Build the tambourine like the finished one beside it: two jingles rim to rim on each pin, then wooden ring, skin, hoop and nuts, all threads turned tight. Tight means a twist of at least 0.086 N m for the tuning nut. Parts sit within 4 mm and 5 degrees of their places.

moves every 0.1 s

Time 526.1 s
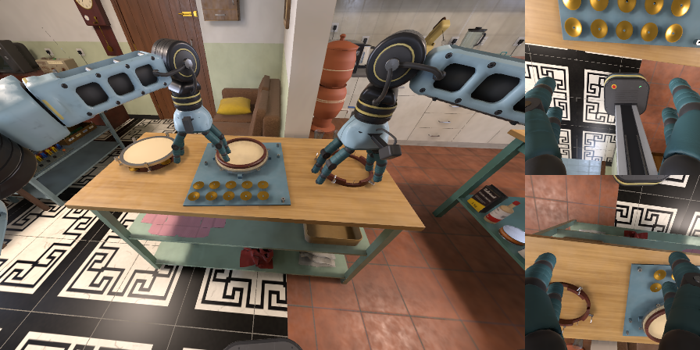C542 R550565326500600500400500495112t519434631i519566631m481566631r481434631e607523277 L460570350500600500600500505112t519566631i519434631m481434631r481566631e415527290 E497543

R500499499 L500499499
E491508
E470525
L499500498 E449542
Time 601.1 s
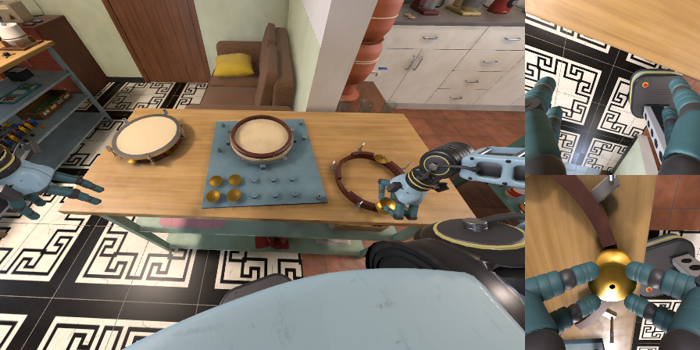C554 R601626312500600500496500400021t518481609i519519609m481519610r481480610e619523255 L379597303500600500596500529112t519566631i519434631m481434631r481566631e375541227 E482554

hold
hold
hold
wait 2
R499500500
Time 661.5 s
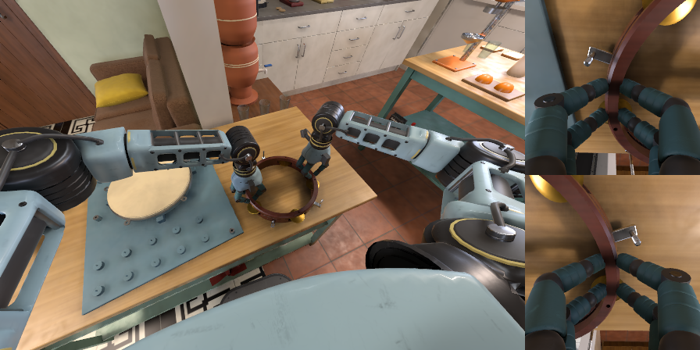C554 R545625345500600498592500540007t518488628i519511628m481511628r481487628e605564299 L491625322501600498592500540007t518512628i519489628m481489628r481512629e426546287 E482554

L500506499
hold
R499503499 L500503499500500500500
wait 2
Rt500510496i500481490m500480490r500521490 Lt500490496i500520490m500521489r500479489
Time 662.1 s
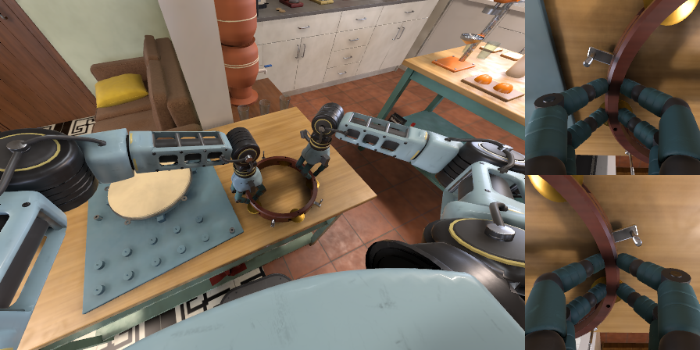C554 R545625346500600498592500540007t518487628i519511628m481511628r481487628e605565300 L491625322501600498591500541007t518512628i519489628m481489628r481512629e427546288 E482554

Rt500503499i500493497m500493497r500507497 Lt500497499i500507497m500507497r500492497
Rt500499500i500501500m500501500r500499500 Lt500501500i500499500m500499500r500501500
Rt500497500i500503500m500503500r500497500 Lt500503500i500497500m500497500r500503500
Rt500495500i500505500m500505500r500495500 Lt500505500i500496500m500496500r500505500
Rt500485502i500515502m500515502r500485502 Lt500515501i500485501m500485501r500515501
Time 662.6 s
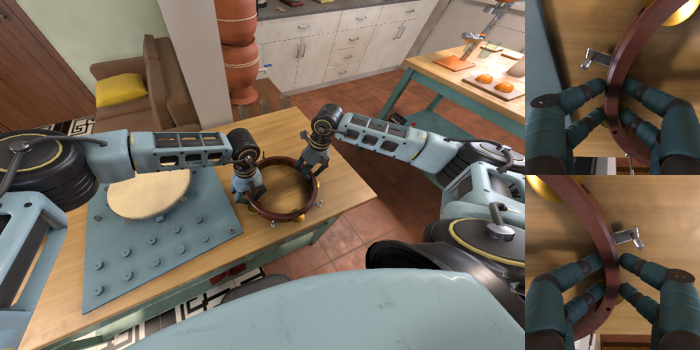C554 R545626345500600498592501540016t518483629i519515628m481515629r481483629e605565299 L491626322501600498591500540016t518517629i519485629m481485629r481516629e427547287 E482554

Ri500516502m500516502 Lt500513502i500483502m500483502r500514502
Ri500512502m500512502 L499498498t500510502i500487502m500488502
Rt500496501r500495501
Lr500503501
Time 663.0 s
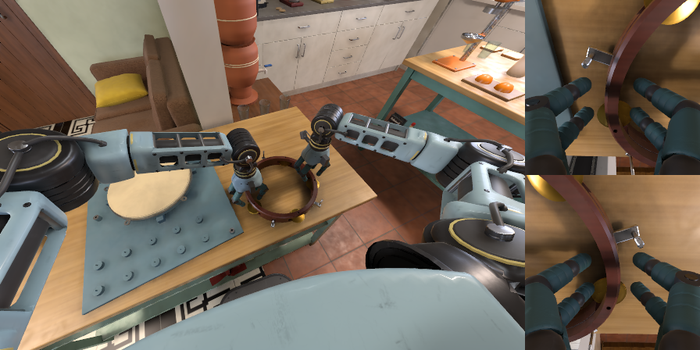C554 R545626345500600498592501540042t518471631i519529631m481529631r481471631e605565300 L491626322501600498592500540042t518529631i519471631m481471631r481528631e427546287 E482554

R499499499
Ri500501500m500501500 Lt500501500
R499498499 L499498498
R499494499 L499494498
R499489499 L499488499
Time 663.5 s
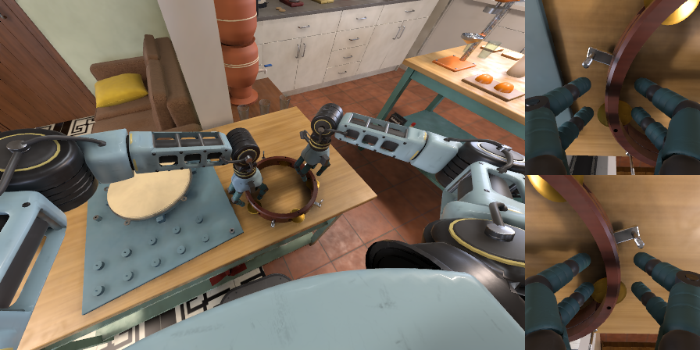C554 R544626345500600498592501540043t518470631i519529631m481529631r481470631e605565300 L491626322501600498592500540044t518530631i519470631m481471631r481530631e426546287 E482554

R496478500 L495476501501500499500
R491468502500501501500 L488466505501501498500
R477463508499502503500 L472463512502502497500
R462464515499503505500 L456466520502503495500
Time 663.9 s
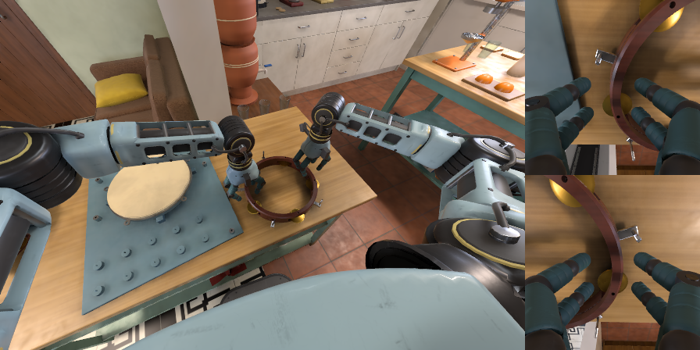C554 R542617346499600498592502539043t518470631i519530631m481530631r481470631e603564302 L487616323503600499592498540044t518530631i519470631m481471631r481530631e422542286 E482554

R445475522498504506500 L439477529503504494500
R432485527498504507500 L428488535503504494500
R425493530498504507500 L422496537504504494500
R422497531499504508500 L420499538504504494500
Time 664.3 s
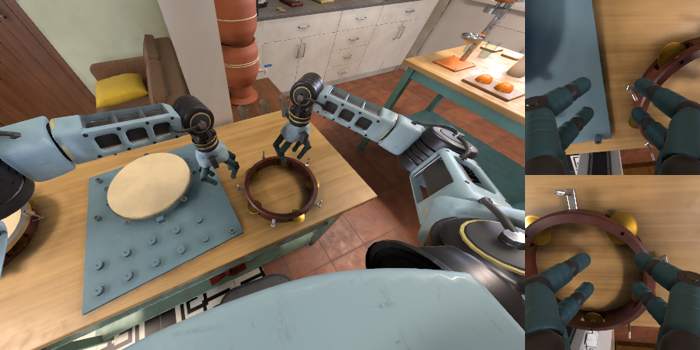C554 R523611355492600495593510535043t518470631i519530631m481530631r481470631e588566312 L467611334510600502593490535044t518530631i519470631m481471631r481530631e409542279 E482554

R423499530499505508500 L421499537504504494500
R426499528500505508500 L424499535504504494500
R440500522500504506500 L437500528503504495500
R456500516500503505500 L453500521503503496500
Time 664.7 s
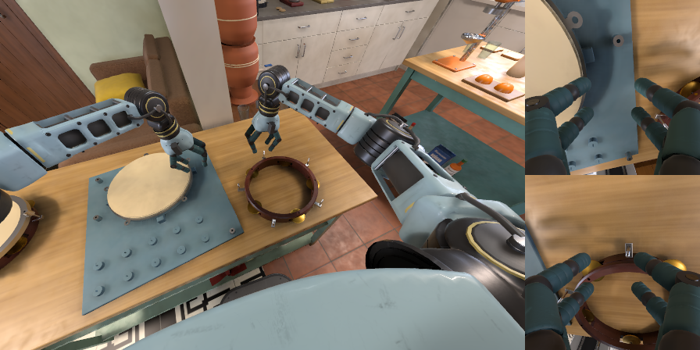C554 R499610365484598493594518530043t518470631i519530631m481530631r481470631e567567320 L443610347517598505594482530044t518530631i519470631m481471631r481530631e402545275 E482554

R475500509 L473500512
hold
R497500501
hold
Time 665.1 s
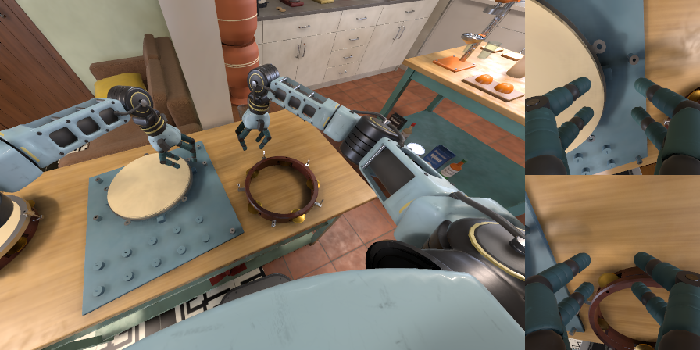C554 R493610367481598493594520529043t518470631i519530631m481530631r481470631e561566320 L437611350520598506594480529044t518530631i519470631m481471631r481530631e401547274 E482554

R500500499501500500500
hold
hold
hold
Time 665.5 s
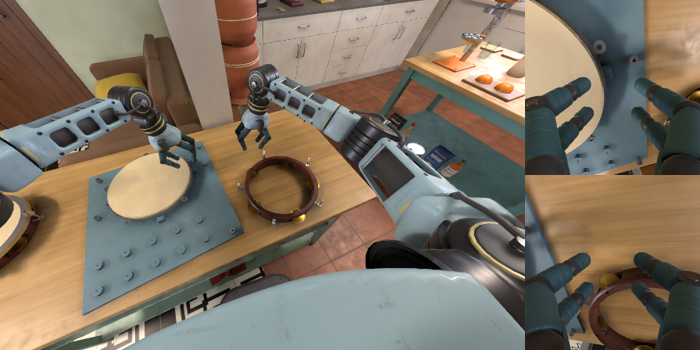C554 R493611367481598494594520529043t518470631i519530631m481530631r481470631e561566320 L437611350519598506594480529044t518530631i519470631m481471631r481530631e401547274 E482554

R501499499
L501499499
R501499499 L502499499
hold
L501499499
hold
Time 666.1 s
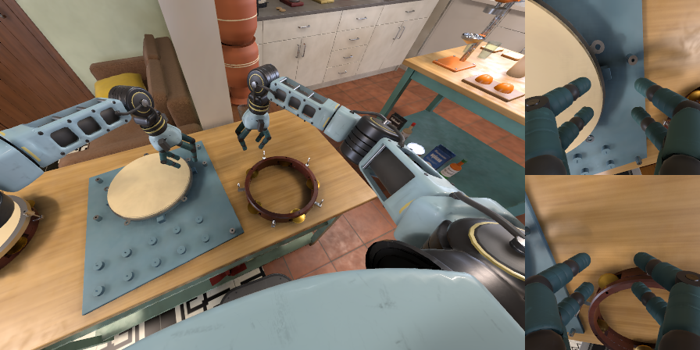C554 R493611367481598494594520529043t518470631i519530631m481530631r481470631e561566320 L437611350519598506594480529044t518530631i519470631m481471631r481530631e401547274 E482554

hold
B500504503
B500515510
B499529520
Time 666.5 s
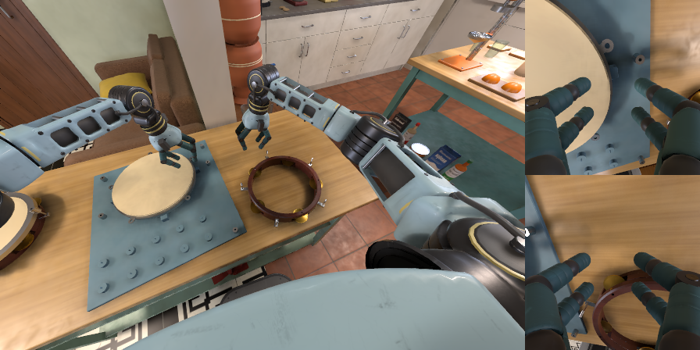C554 R492611367480598494593521529043t518470631i519530631m481530631r481470631e561566320 L436610350518598506594481529044t518530631i519470631m481471631r481530631e401547275 E482554

B498542529
B497552535
B497555537
B497553535
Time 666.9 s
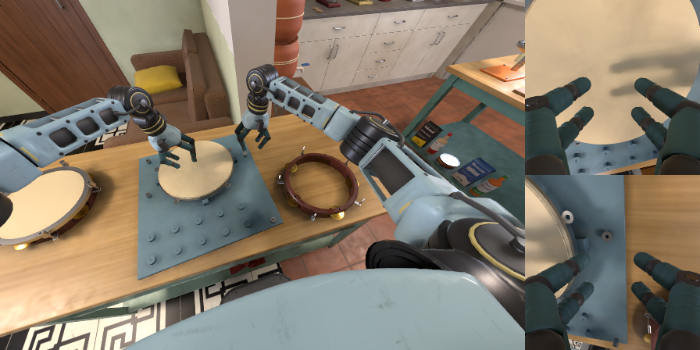C554 R493610367481598494594519529043t518470631i519530631m481530631r481470631e561566320 L437611350520598506594479529044t518530631i519470631m481471631r481530631e401547274 E482554

B498545530
B499533522
B499517513
hold
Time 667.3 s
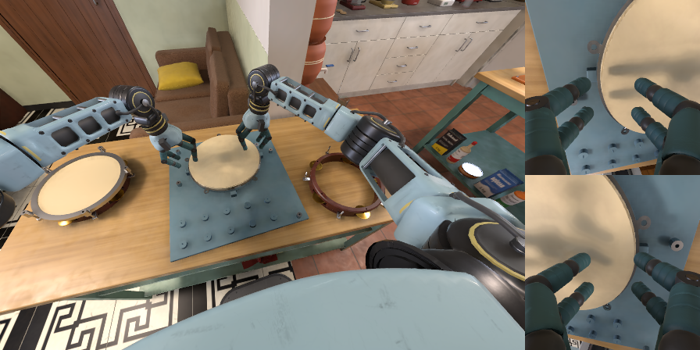C554 R494610368482598494594519529043t518470631i519530631m481530631r481470631e564566321 L438611351520598506594479529044t518530631i519470631m481471631r481530631e404547276 E482554

hold
hold
hold
hold
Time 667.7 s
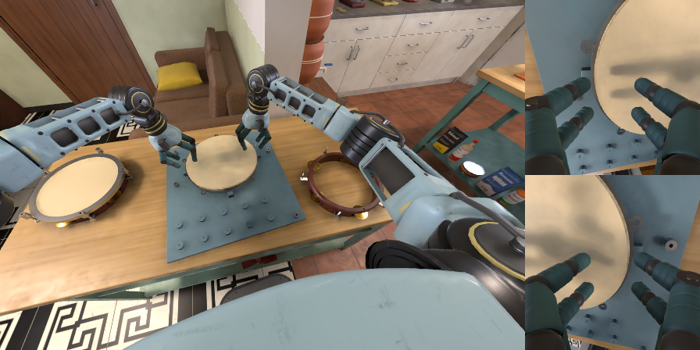C554 R493611367481598494594520529043t518470631i519530631m481530631r481470631e561566320 L437610350519598506594480529044t518530631i519470631m481471631r481530631e401547274 E482554

hold
hold
hold
R502506501 L502506501
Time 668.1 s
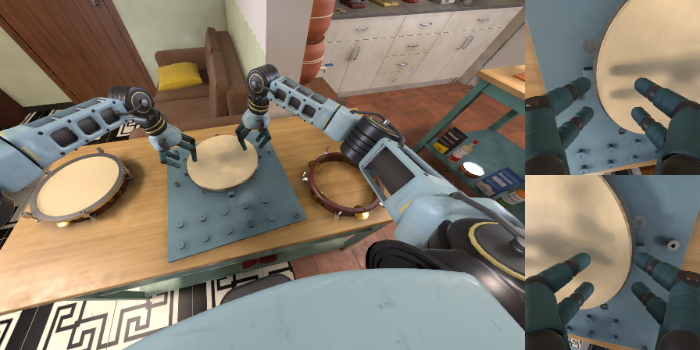C554 R493611367481598494594520529043t518470631i519530631m481530631r481470631e561566320 L437610350519598506594480529044t518530631i519470631m481471631r481530631e401547274 E482554

R502514502 L502514502
R501522503 L502522504
R500525503 L503525504
R500522501 L504522503
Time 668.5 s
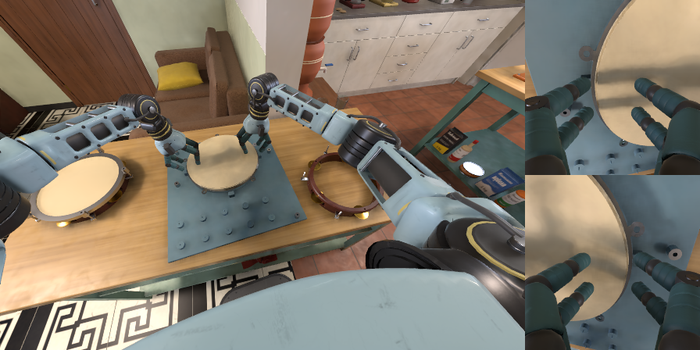C554 R493617369481598494594520529043t518470631i519530631m481530631r481470631e560568320 L438617352519598506594480529044t518530631i519470631m481471631r481530631e403550276 E482554

R499516499 L504516501
R499509498 L502509499
hold
R500501499
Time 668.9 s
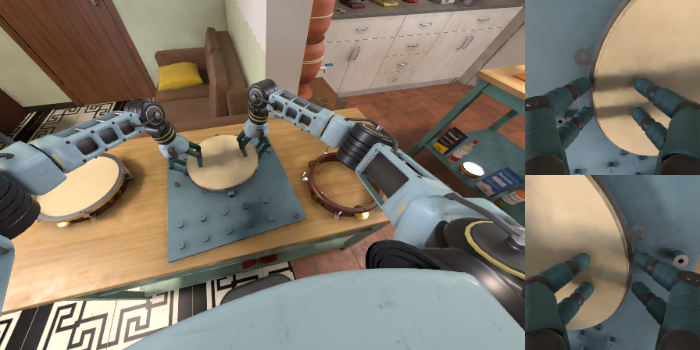C554 R493621369481598494594520529043t518470631i519530631m481530631r481470631e560569320 L438621352519598506594480529044t518530631i519470631m481471631r481530631e404552277 E482554

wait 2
L501499499
R500499498 L502499499
R498499498 L503499500
R496499497 L504499500
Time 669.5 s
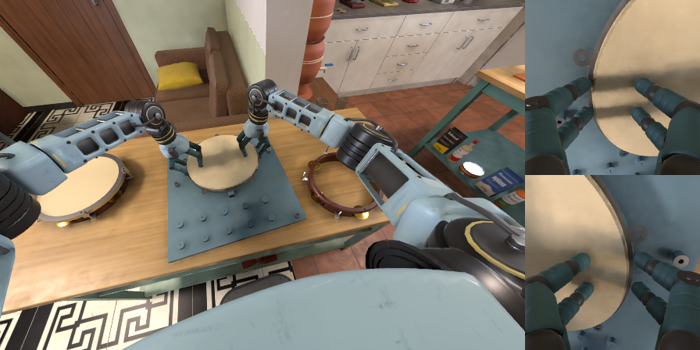C554 R492621369481598494594520529043t518470631i519530631m481530631r481470631e559570319 L439621352519598506594480529044t518530631i519470631m481471631r481530631e404552277 E482554

R494499497 L506499501
R494499497 L506499501
R496498497 L505497500
R498494498500500502500 L504494499500500499500
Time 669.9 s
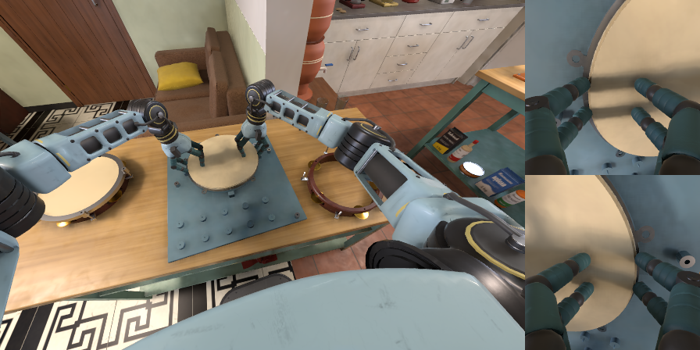C554 R491621368481598494594520529045t518470631i519531631m481531631r481470631e558569320 L440620353519598506594480529045t518530631i519469631m481469631r481530631e406552278 E482554

R499489498499500504500 L503489499501500497500
R502482498497500508500i500498500 L502483498502500493500i500502500
R505476498495500513500m500497500 L503476497504500487500i500503500
R511473498494500517500i500496500m500496500 L505473496506500483500m500504500
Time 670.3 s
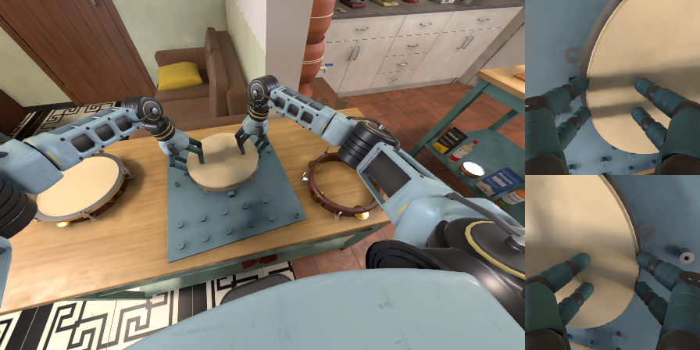C554 R491616368474596492592527528046t518470631i519532631m481533631r481470631e561569319 L441616353525596508592474529046t518530631i519468631m481467631r481530631e403551276 E482554

R516473498494500519500m500495500 L510472495507500480500i500504500m500505500
R525476497495499517500i500495500m500494500 L519476493506499483500i500505500
R536483495496499513500 L533482491504499487500m500506499
R546489493497498508500i500495500m500494499 L546489489502499492500i500505500m500507499
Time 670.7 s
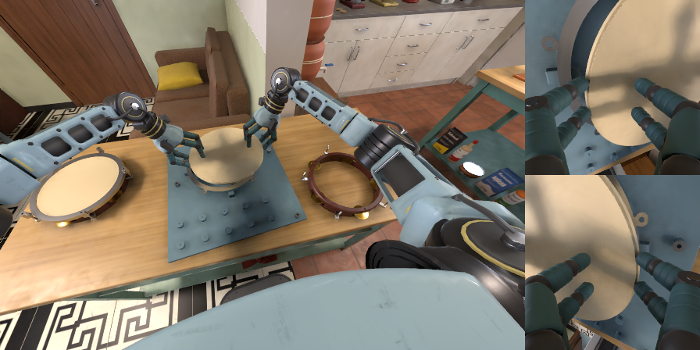C554 R498608367457590487586544527045t518470631i519532631m481532632r481470631e572570317 L446608351542590514585455527046t518530631i519468631m481467632r481530631e397552271 E482554

R553495491i500495500m500493499 L555495488501498496500i500505499
R556497491499497502500 L560497488i500506499m500507499
R557499490i500494499m500493499 L562499487500498499500
R558499490500497501500 L562499487500498499500m500508499e518494514
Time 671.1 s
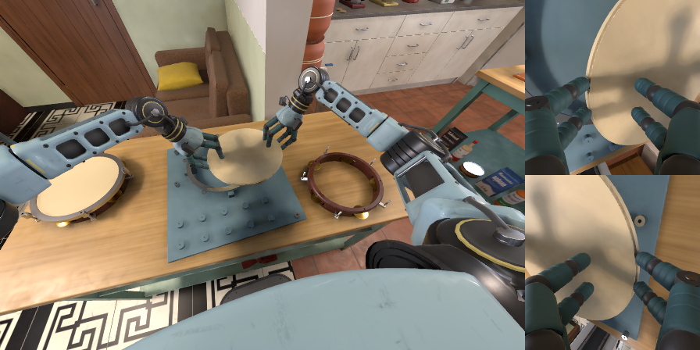C554 R515607365455588485583548528045t518470631i519531632m481532631r481470631e586570312 L463607347544588515584453528045t518530631i519469631m481468631r481530631e399551273 E482554

R558499490m500492499 L563499486501498499500i500506499
R558499489499497501500 L563499486501498499500
R558499489499497500500i500494499 L564500486500498499500m500508499
R558499489499497500500m500492499 L564499486500498499500
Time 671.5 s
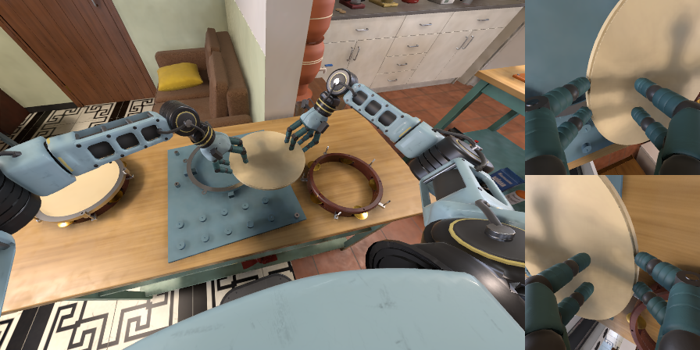C554 R534608362455588484582548530044t518470631i519531631m481531631r481470631e598568305 L483608343544588516583453530045t518530631i519469631m481469631r481530631e406550278 E482554

R557499490500497500500 L563499486501498499500i500506499m500508499
R556499490 L562499486501498499500
R556499489500497500500m500492499 L562499486501497499500m500509498
R552499490 L558499487
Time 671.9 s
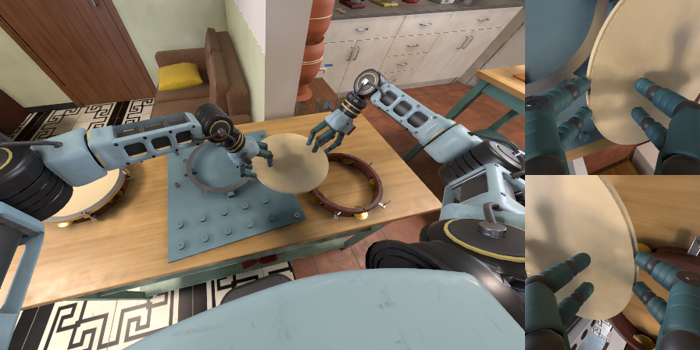C554 R553608359455588483582548532044t518470631i519530631m481531631r481470631e607564297 L502608339544588517582453533044t518530631i519470631m481469631r481530631e417548284 E482554

R544499491499498500500i500494499 L550499489m500509499
R531499493499498500500m500491499 L537499492500499499500
R517499495 L522499495
Li500506500
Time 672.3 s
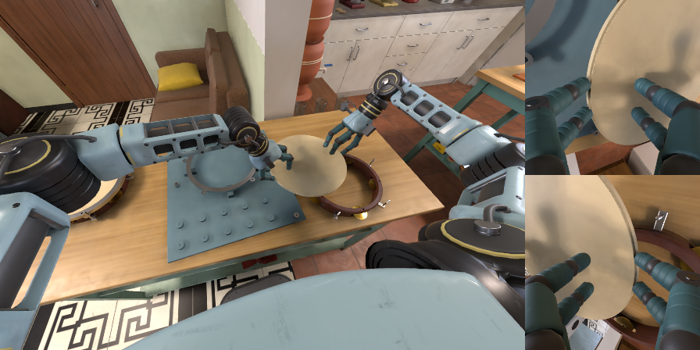C554 R566608357456588482581548534044t518470631i519530631m481531631r481470631e610561293 L515608336543588518582453534044t518530631i519470631m481469631r481530631e426548287 E482554

R500499497m500491498
hold
R498499497500500501500 L502499499501500499500
hold
